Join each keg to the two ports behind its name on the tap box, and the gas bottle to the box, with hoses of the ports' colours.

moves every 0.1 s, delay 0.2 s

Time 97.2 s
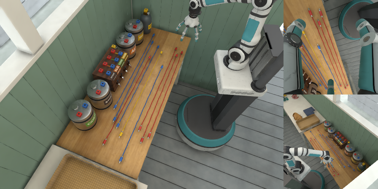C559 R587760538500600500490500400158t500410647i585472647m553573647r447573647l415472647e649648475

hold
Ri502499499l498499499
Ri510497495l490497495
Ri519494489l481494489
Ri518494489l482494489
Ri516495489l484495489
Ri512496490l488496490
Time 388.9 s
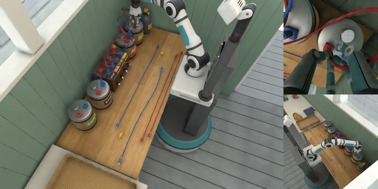C559 R486785603494600508577500564005t500489647i525492652m507508647r494508647l455486655e552696522

R501516499t500502499m497500499l520506495
R501519499m496500499r497501503l519506494
R500522499t500505497l515505495
R500517500t500506497i495501498m498498499r497500503
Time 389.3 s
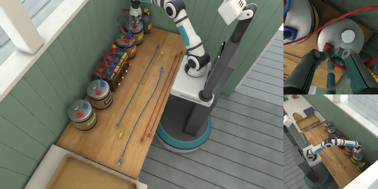C559 R486787603493599508577500564006t500488648i513496648m507509647r495508645l479493651e551696522

Rt500507496i493502497m498497498r498499502l506502498
R499513500
R499508500
R499504500
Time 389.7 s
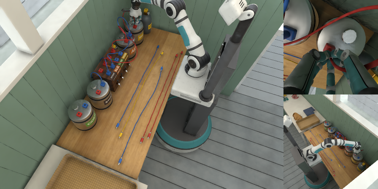C559 R486788603493599509577500564006t500489647i512496648m507509647r494508646l486496649e551696522

R499501500
R500500500t500502500i498500499m499499499r501500500l506501497
Ri497501498r501500499l509502495
Rt500503499i497501497r502499498l512503493
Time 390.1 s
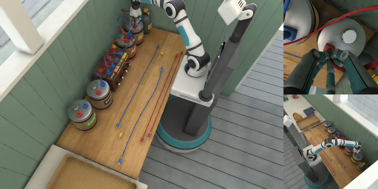C559 R486787603494600508577500564006t500489647i510497647m507509647r493509647l486496649e551696522

Rt500504498i496501496r503498497l513504493
Rt500493499i509497500m506508500r495508500l498499498
Rt500487498r494508500l491497500
Rt500487498i509497500m506508500r493507500l491496500
Rt500485498i509497500m506508499r493507499l491496500
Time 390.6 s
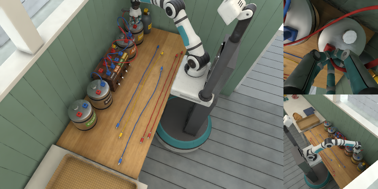C559 R486787603494600507577500564009t500489647i512496646m508511647r493511646l490497646e551696522

Rt500482501i510497500m506509500r493509500l491497499
Rt500487502i511496500m507510500r493510501l489497500
Ri512496501m506509501r493510501l487497501
Rl488497502
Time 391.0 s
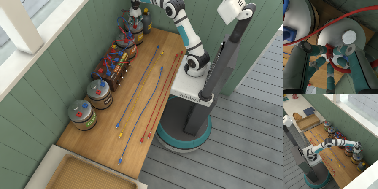C559 R486788603494600508577500564042t500467646i524492646m516522646r484521646l479492645e551696522

hold
Rm501502500
Rt500501500
hold
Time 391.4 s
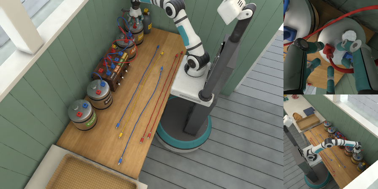C559 R486788603494600508577500564056t500463647i534489647m521529647r479529647l467490647e551696522

hold
R501482499
R501465499
R501451499
R501452499
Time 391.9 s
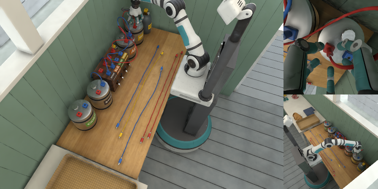C559 R486781603494599508577500564057t500464647i534489647m521530647r478529647l465489647e552694521

R500468500
hold
hold
R501500499
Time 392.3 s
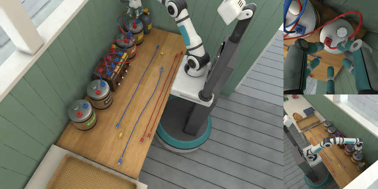C559 R486768603494599508577500564057t500464647i534489647m521530647r478529647l465489647e553693520

hold
hold
R501491499
R503482499
R513475495500502500500
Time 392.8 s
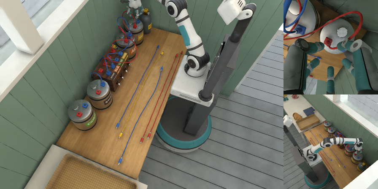C559 R486768603494600507577500564057t500464647i534489647m521530647r478529647l465489647e553693520

R526475489500505500500
R544483482499508500500
R559494476498511499500
R567502474498514499500
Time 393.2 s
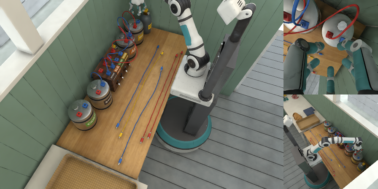C559 R496758599494600508581500559057t500464647i534489647m521530647r478529647l465489647e561684513

R568506473498516499500
R566514474497519499500
R564522475497522499500
R557535479497526499500
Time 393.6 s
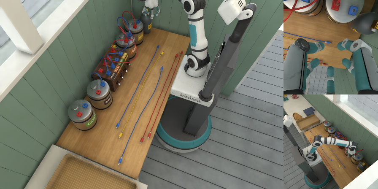C559 R524761588496600506592501538057t500464647i534489647m521530647r478529647l465489647e576673499

R548547483498529500500
R530560490499531501500
R513567497501530501500
R495570504501525501500
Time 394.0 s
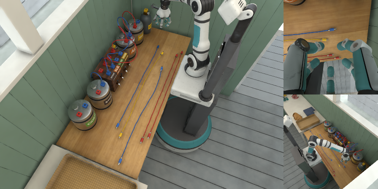C559 R544780581497600504600503497057t500464647i534489647m521530647r478529647l465489647e582671495

R484568507501519501500
R481563507501513501500
R484557505501507501500
R490545502
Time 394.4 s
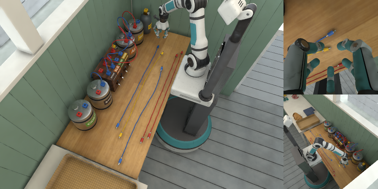C559 R540809583498600506595504468057t500464647i534489647m521530647r478530647l465489647e574679511

R497532500
R500516500
hold
hold
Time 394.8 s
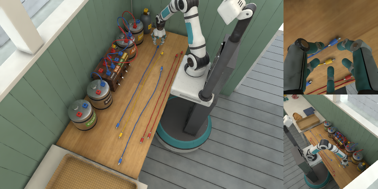C559 R537824584497600506594505466057t500464647i534489647m521530647r478530647l465489647e569685519

hold
R502514502502501498500t500503500i533489503m499497500r501499500l468489504
R503528505503501496500t500506500i578474482m496494500r503496500l422474482
R503536505503501495500t500509500m495492500r505493500
R502535503502501497500t500510500i549484478m493491500r507491500
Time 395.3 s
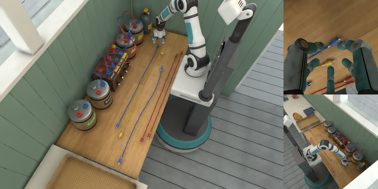C559 R537826584498600507594504465057t500464647i539487649m521530647r478529647l460487649e568686521

R501531500t500506500m496495500r503496500
R501525500t500505500m497495500r504496500
R501514499t500504499m498496499r502497499
Rt500510495i498501502m494492495r506492496l503501503
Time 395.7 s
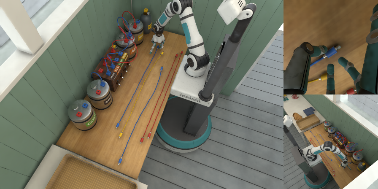C559 R538843586503599510593501464036t500475647i612463630m515521647r484522647l388464630e562697530

R500501500501500500500t500501500i500501500m499499500r501498501l499500500
Rt500498501m501501500
Ri501500499
Rr498502502
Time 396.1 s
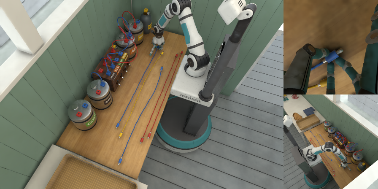C559 R538845586503599510593501464022t500482644i612464630m511515645r488516645l389464630e562697530

Rr498503502
Rt500502500m499499500r500500501
Rt500505500m497497500r501498501
hold
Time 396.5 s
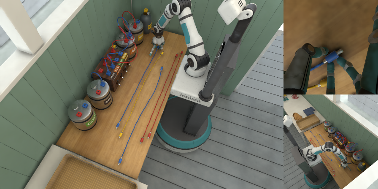C559 R538845586503599510593500464027t500478646i613464629m513518646r488516646l389464631e562697530

Rt500505500m497497500r502497501
Rt500505500m497496500r502497501
Rt500501500r499501501
Rt500502499m499499500r500499500
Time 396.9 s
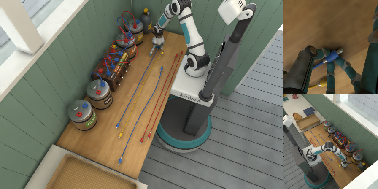C559 R538845586503599510593500464019t500483647i613464629m511515646r490514646l389464631e562697530

Rt500517490i497501503m492488492r508488492l501500500
Rt500530478i494502505m485478482r515478483l503501503
Rt500535470m481473475r519473476l506502505
Rt500534471i494502505m483474476l506502505
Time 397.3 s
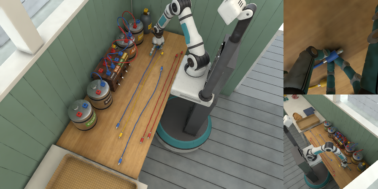C559 R538845586503599510593501464014t500485646i611464631m508513646r492513645l391465633e562697530

Ri494502505m484474477r517474477l506502505
Rt500533473i494502505l506502504
Ri494502504r516473477l504501503
Ri493502504
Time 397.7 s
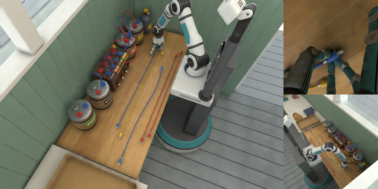C559 R538845586503599510593501464013t500486645i604467636m507513645r493513645l396466637e562697530

Ri507497493
Ri511496491
Ri513496490l501501500
hold
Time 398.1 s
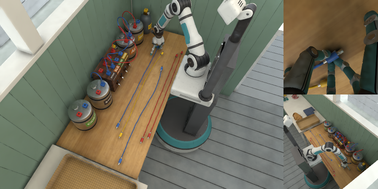C559 R538845586503599510593501464013t500486645i605466635m507513645r493513645l398467639e562697530

Ri503499497
Rl498500499
Rl497499498
hold
